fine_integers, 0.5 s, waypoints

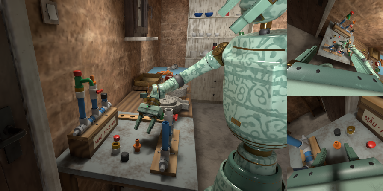R 576 -93 837, 51 51 -69, 71 -71 0, 58. L 436 237 1285, 48 -48 -73, -32 -87 36, 110. Base. Camera 728 627 1242, -21 -93 -31, -98 22 -1
57623,-9283,83735,-24373,-10069,-10480,5765,43570,23690,128522,25463,-2868,7856,11000,0,0,0

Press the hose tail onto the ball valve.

57949,-8741,82735,-24408,-10035,-10559,5765,43598,23646,128514,25462,-2852,7877,11000,-1,5,3
